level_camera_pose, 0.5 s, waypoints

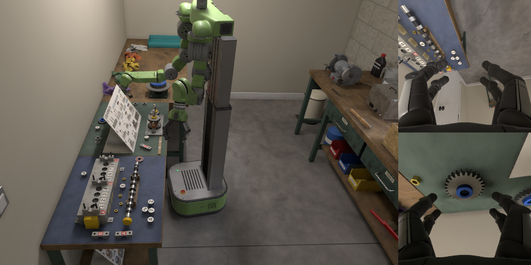R -576 1164 1956, -46 89 5, -10 0 -99, 103, tips 19 -60 147, 18 59 147, -18 60 146, -18 -59 147. L -75 893 1186, -9 93 -37, 97 0 -26, 64, tips 18 40 146, 18 -40 147, -18 -40 146, -18 40 147. Base. Camera 2023, 3 58 81, 100 -5 0
R356791739454589505490500401103t500500500i500500500m500500500r500500500 L481723547491593463597500474064t500500500i500500500m500500500r500500500 B500500500

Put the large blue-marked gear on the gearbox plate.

R356800739454589503492500400104
